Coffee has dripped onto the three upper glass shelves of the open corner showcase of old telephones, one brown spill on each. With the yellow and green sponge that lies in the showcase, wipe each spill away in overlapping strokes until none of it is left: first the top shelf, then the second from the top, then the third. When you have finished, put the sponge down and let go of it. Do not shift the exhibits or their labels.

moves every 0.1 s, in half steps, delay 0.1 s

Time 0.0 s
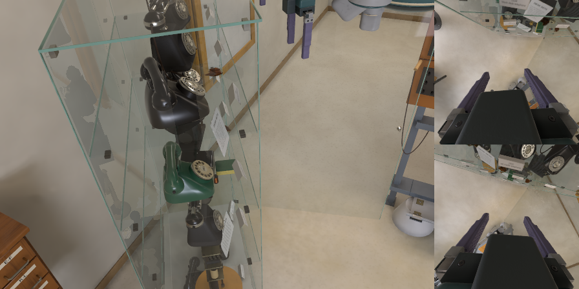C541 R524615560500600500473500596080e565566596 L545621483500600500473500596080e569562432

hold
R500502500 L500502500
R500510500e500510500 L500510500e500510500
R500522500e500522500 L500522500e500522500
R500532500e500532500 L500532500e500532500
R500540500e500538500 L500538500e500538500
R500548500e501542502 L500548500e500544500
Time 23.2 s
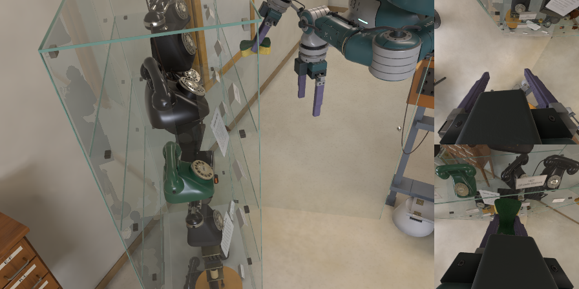C541 R518645535452588503507500600031e556595588 L551653462500600500472500596080e578591414

R500548500e500546500 L500548500e500546500
R500548500e500548500 L500548500e500548500
R500548500e500548500 L500548500e500548500
R500544500e500546500 L500544500e500546500
R500542500e500544500 L500542500e500544500
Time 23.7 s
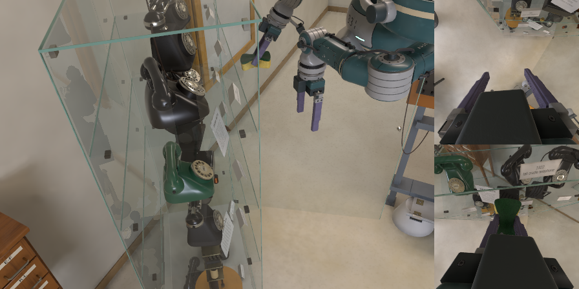C541 R518657535452588503507500600031e556607588 L551666462500600500472500596080e578603414

R500542500e500544500 L500542500e500542500
R500546500e500544500 L500544500e500544500
R500546500e500544500 L500546500e500546500
R500542500e500542500 L500542500e500544500
R500542500e500544500 L500544500e500542500
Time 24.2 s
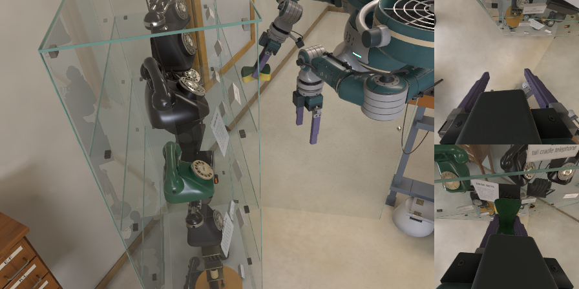C541 R518668535452588503507500600031e556619588 L551676462500600500472500596080e578615414

R500542500e500544500 L500542500e500542500
R500544500e500544500 L500544500e500544500
R500544500e500544500 L500544500e500544500
R500542500e500542500 L500542500e500542500
R500542500e500542500 L500542500e500542500
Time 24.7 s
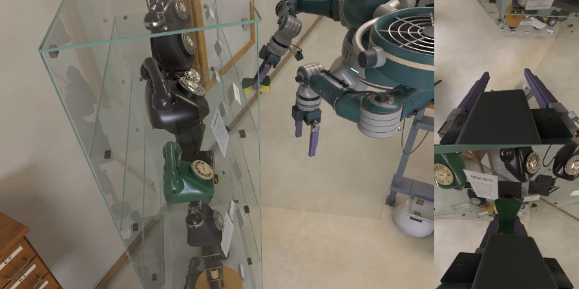C541 R518680535452588503507500600031e556630588 L551688462500600500472500596080e578626414

R500542500e500542500 L500542500e500542500
R500544500e500542500 L500544500e500544500
R500542500e500542500 L500542500e500542500
R500538500e500542500 L500540500e500540500
R500538500e500542500 L500538500e500540500
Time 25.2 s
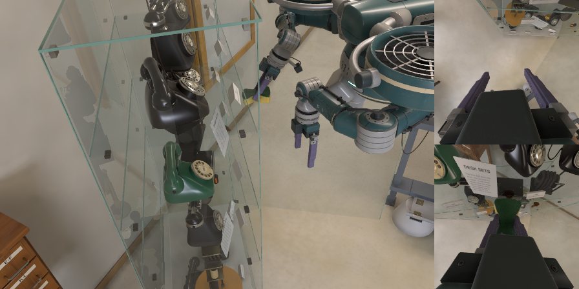C541 R518692535452588503507500600031e556641588 L551700462500600500472500596080e578638414

R500542500e500542500 L500542500e500542500
R500542500e500542500 L500542500e500542500
R500542500e500542500 L500542500e500542500
R500540500e500540500 L500538500e500540500
R500532500e500536500 L500532500e500536500
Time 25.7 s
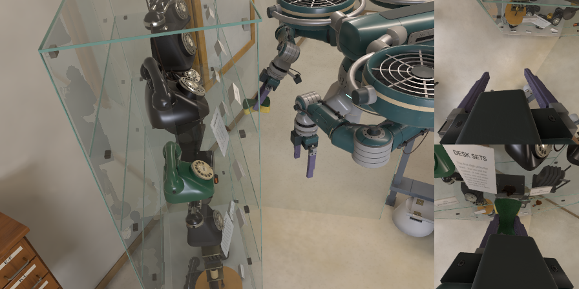C541 R518702535452588503507500600031e556653588 L551710462500600500472500596080e578649414

R500522500e499528498 L500522500e500528500
R500514500e499518498 L500514500
hold
R500500500
hold
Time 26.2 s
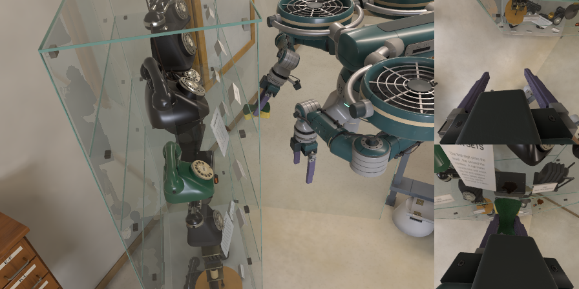C541 R518708535452588503507500600031e556659588 L551716462500600500473500596080e578655414

hold
hold
R492532499501500504500
R477558501501500507500
R446560502501500510500
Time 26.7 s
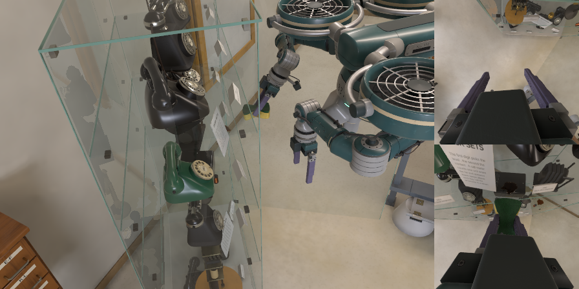C541 R518708535451587503507500600031e556660588 L551716462500600500472500596080e578655414

R418544503501500513500
R412540502501498513500
R423540503501498510500
R447540503
R466538503
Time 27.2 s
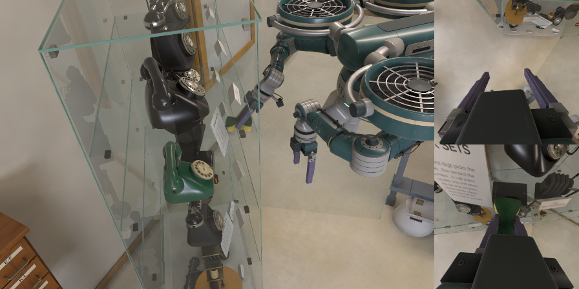C541 R500723536443582504507500600031e554666584 L551716462500600500472500596080e578655414

R468526506
R461510510
R452504515
R452504515
R467504508e490494488
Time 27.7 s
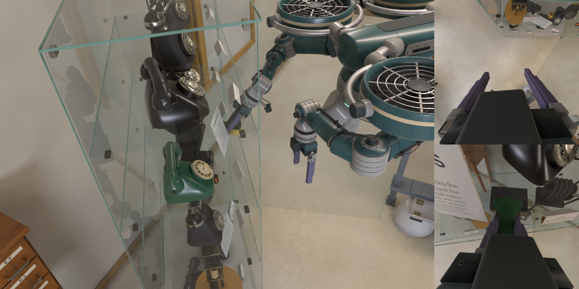C541 R489728538442582504506500600031e552668582 L551716462500600500473500596080e578655414

R489502499
R519502494
R540502492
R549504492
R543504495
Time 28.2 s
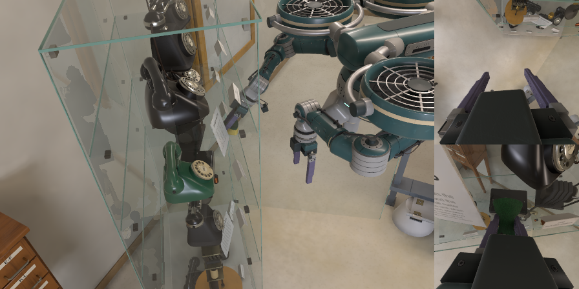C541 R489728538442581504506500600031e552667582 L551716462500600500472500596080e578655414

R511504501
R478504508
R458502513
R453502517
R469502522
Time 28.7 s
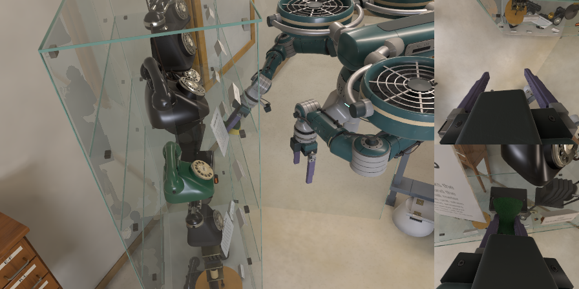C541 R490728538442582504506500600031e552667582 L551716462500600500472500596080e578655414

R491502523
R519502516
R539504503
R547504496
R546500495
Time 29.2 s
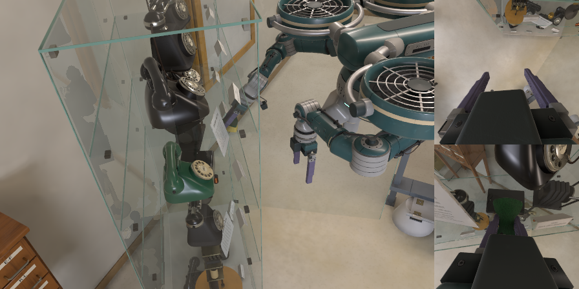C541 R488728542442581504506500600031e554667584 L551716462500600500472500596080e578655414

R541478496
R543456497500502497500
R560450499500502494500
R582464500499500490500
R586478520499500487500
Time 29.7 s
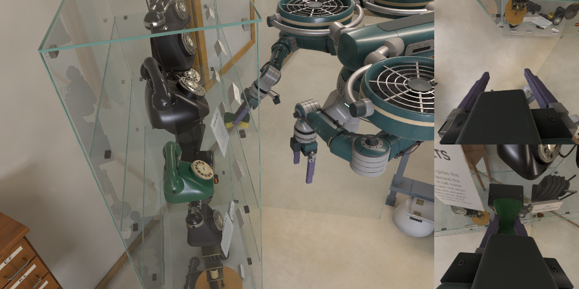C541 R501721541443582504507500600031e557664589 L551716462500600500473500596080e578655414

R578488547499500487500
R544496575500500494500
R510500597500500500500
R490500607500500503500
R485500608501500504500
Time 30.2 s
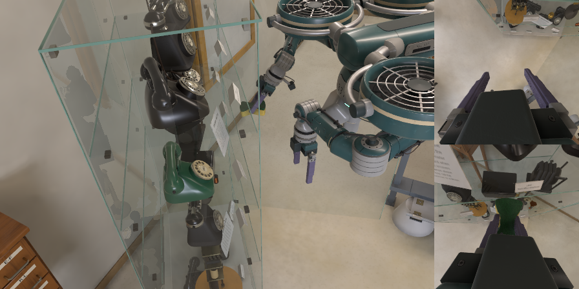C541 R515718555448586504507500600031e573657600 L551716462500600500472500596080e578655414

R484500607501500504500e568474520
R484502609e560484514
R484500607500500503500e545484506
R484500604501500504500e532486504
R484500604501500504500
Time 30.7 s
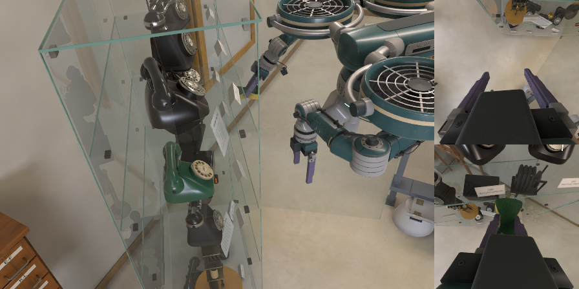C541 R511718584446584503507500600031e590650605 L551717462500600500472500596080e578655414

R485500598501500504500
R489500581501500504500
R491498560
R495498534
R498500510
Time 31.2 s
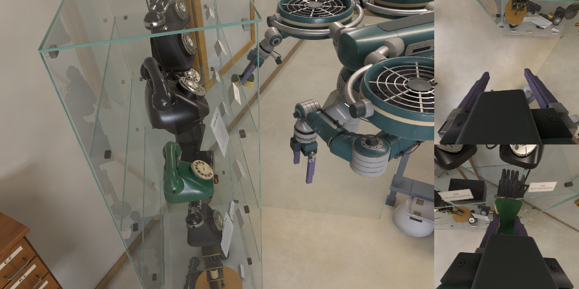C541 R507718607443582503507501600031e593648606 L551717462500600500472500596080e578655414

hold
hold
hold
hold
R502502499
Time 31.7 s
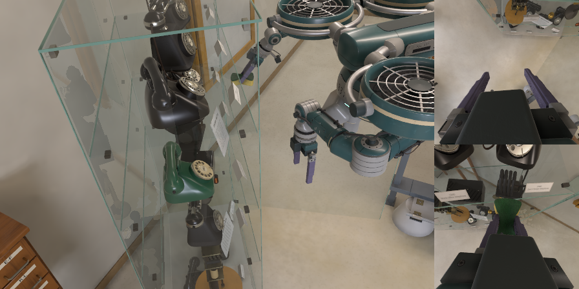C541 R507718608443582504507500600031e593648606 L551717462500600500472500596080e578655414

hold
hold
R500500500
hold
hold
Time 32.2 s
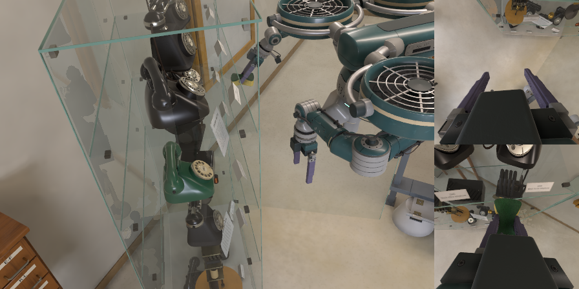C541 R507718608443582504507500600031e593648606 L551717462500600500473500596080e578655414

R500504500 L500504500
R500512500e500516500 L500512500e500512500
R500524500e501528502 L500522500e499524498
R500532500e500534500 L500532500e500532500
R499536498e500536500 L500538500e500536500
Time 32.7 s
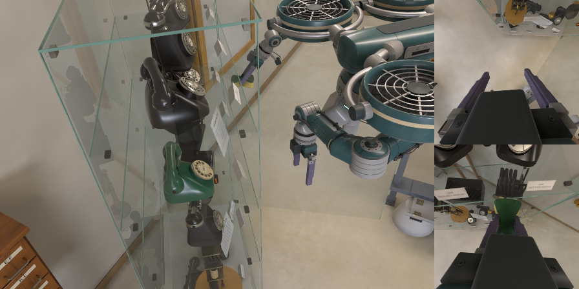C541 R507721608443582504507500600031e593651606 L551719462500600500473500596080e578657414

R500548500e499544498 L500548500e500544500
R500552500e497546500 L500552500e500550500
R500552500e497546500 L500552500e500548500
R500548500e500546500 L500548500e500546500
R500544500e500546500 L500544500e500544500
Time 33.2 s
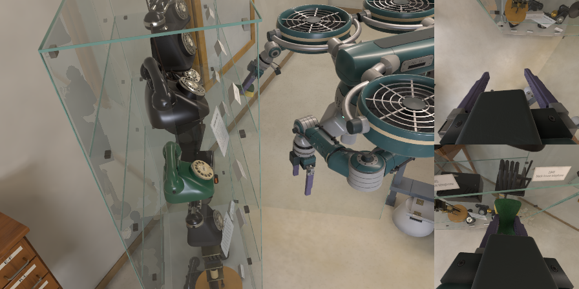C541 R507733608443582504507500600031e593662606 L551732462500600500472500596080e578669414

R500546500e500546500 L500546500e500548500
R500546500e500546500 L500546500e500548500
R500546500e500546500 L500546500e500546500
R500544500e500546500 L500546500e500546500
R500546500e500546500 L500546500e500546500
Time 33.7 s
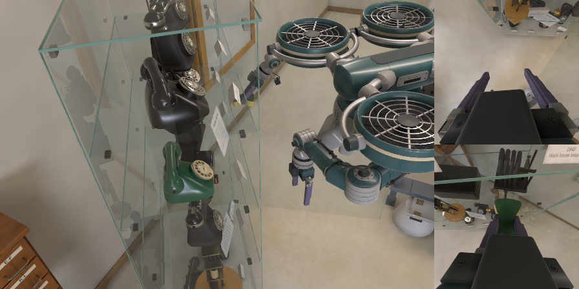C541 R507746608443582504507500600031e592675606 L551744462500600500473500596080e578681414

R500546500e500546500 L500546500e500546500
R500548500e500548500 L500546500e500546500
R500546500e500546500 L500546500e500546500
R500542500e501544502 L500542500e499544498
R500538500e500540500 L500538500e500540500
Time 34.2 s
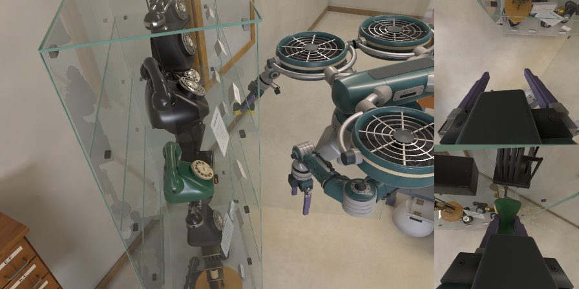C541 R507758608443582504507500600031e592687606 L551756462500600500472500596080e578694414

R500540500e500540500 L500540500e500540500
R500542500e500542500 L500542500e500542500
R500542500e500542500 L500542500e500542500
R500540500e500540500 L500540500e500540500
R500538500e500540500 L500538500e500538500
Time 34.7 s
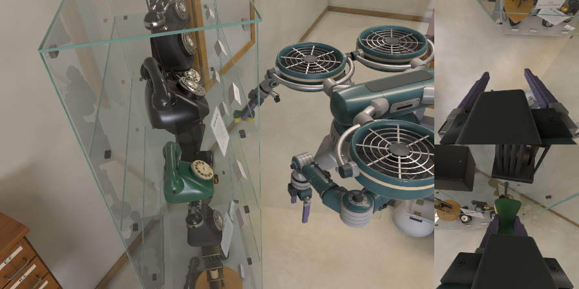C541 R507768608443582504507500600031e593698606 L551766462500600500472500596080e578705414

R500538500e503540500 L500540500e500540500
R500540500e500540500 L500542500e500540500
R500540500e500538500 L500540500e500540500
R500538500e500538500 L500536500e500538500
R500534500e503538500 L500534500e500536500
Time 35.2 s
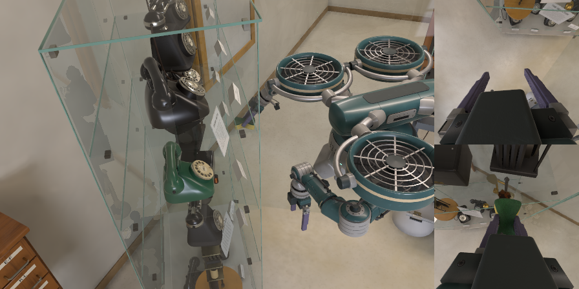C541 R507779608443582504507500600031e593708606 L551778462500600500472500596080e578715414

R500528500e504536499 L500528500e500532500
R500520500e503528500 L500520500e499524498
R500510500e503516500 L500510500e500514500
hold
hold
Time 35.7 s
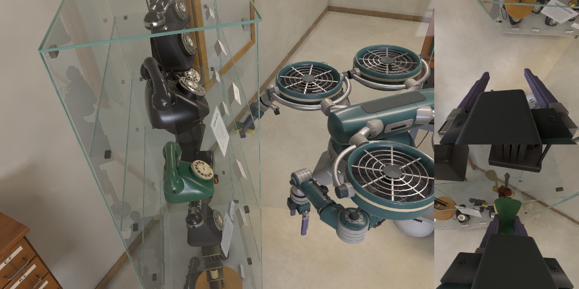C541 R507786608443582504507500600031e593716606 L551784462500600500473500596080e578722414

R496504501
R476514503
R452526502
R430536502
R422542504
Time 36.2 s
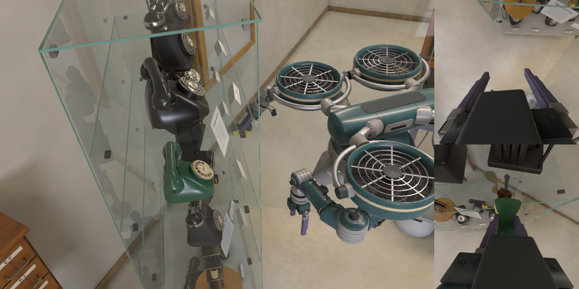C541 R502788608443582504507500600031e588719605 L551784462500600500472500596080e578722414

R432548504
R447550503
R464548505
R474538504
R477524501
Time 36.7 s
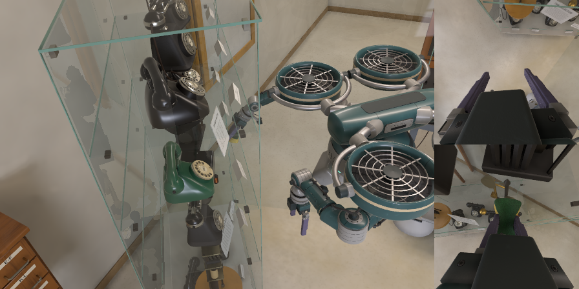C541 R486800609443582503506500600031e570728599 L551784462500600500472500596080e578722414

R473510500
R467506499
R465504496
R472504490
R487502485
